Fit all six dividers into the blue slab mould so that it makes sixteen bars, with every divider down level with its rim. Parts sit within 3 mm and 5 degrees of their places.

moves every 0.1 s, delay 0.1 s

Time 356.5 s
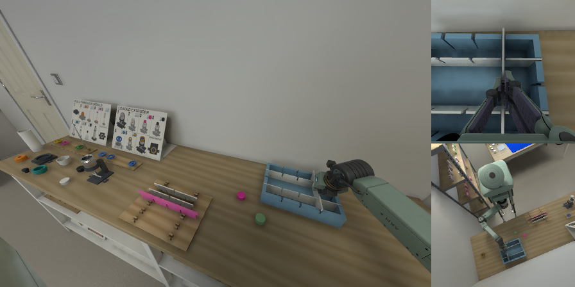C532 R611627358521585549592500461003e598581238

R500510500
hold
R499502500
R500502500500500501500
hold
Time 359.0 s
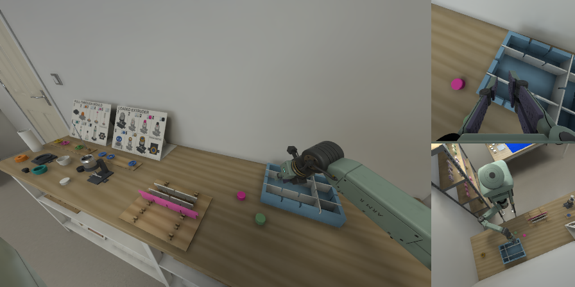C532 R565609359497585553600500506021e598574243

R445500500500484500500
R444500500500484501500
R444500500500483501500
R443500501500483500500
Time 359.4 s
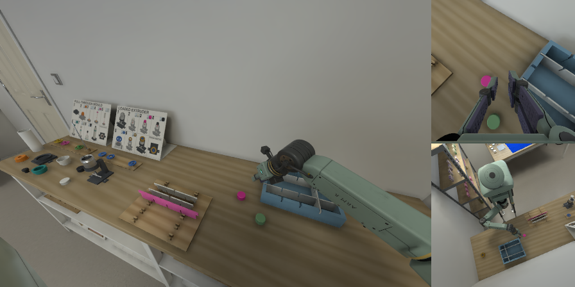C532 R538609359483585551594500533021e597574255

R443500500500483500500
R444500500500484501500
R444500500500484501500
R445500500500483500500
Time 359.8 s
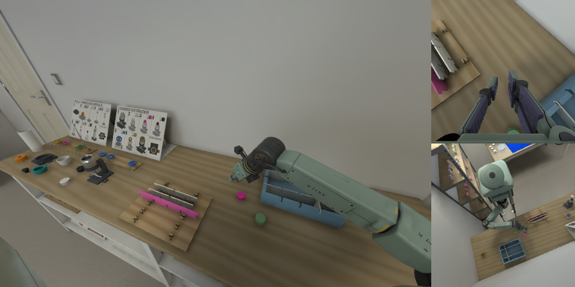C532 R514609359471585545584500555021e593572270

R444500500500483500500
R444500500500484501500
R446500500500484501500e479504541
R444500500500483500500
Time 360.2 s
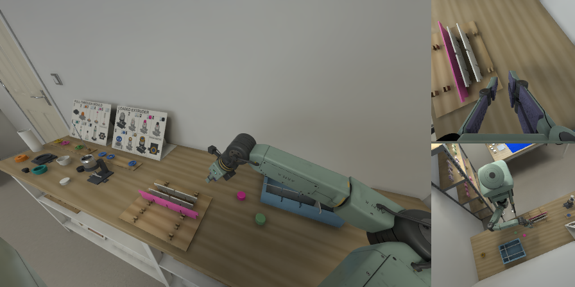C532 R490609359461585536568500573021e585572288

R444500500500484500500
R445500500500484500500
R452500500500486501500
R460501500500488501500
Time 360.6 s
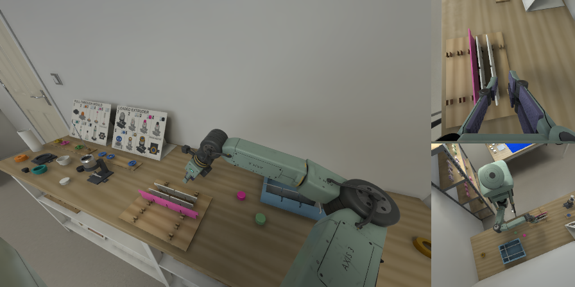C532 R469609359455585527551500586021e576571302

R471505500501492501500
R480510500501495500500
R490514500500497500500
R497515500
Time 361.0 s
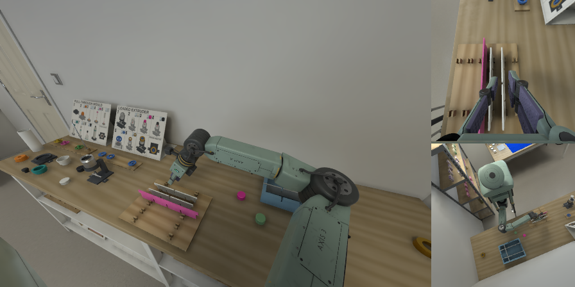C532 R455611359451585521539500592021e567573311

R499511500
R500505500
hold
hold
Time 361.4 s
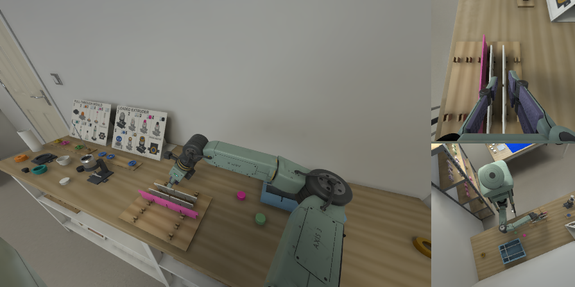C532 R454615359451585520538500593021e567575312

R501506502
R502513504501499500500
R502519504
R501522501
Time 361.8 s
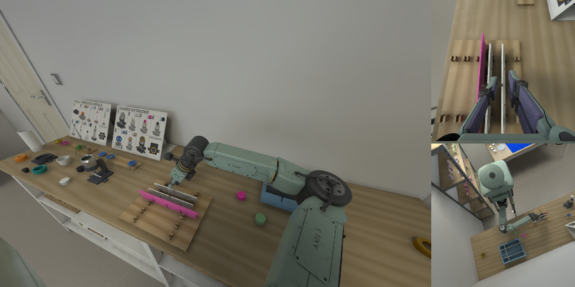C532 R455619360451585520537500593021e567578311

R500522500
R500520500
R500516500
R501511500
